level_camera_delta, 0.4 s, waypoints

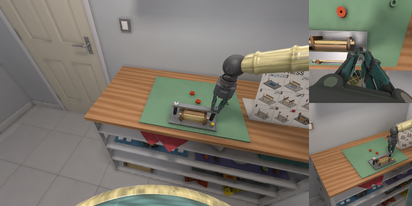R 318 511 499, 0 100 0, 88 0 -47, 18. Base. Camera 640, 0 70 72, 100 0 0

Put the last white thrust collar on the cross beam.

R501508500500500500482 B500500500
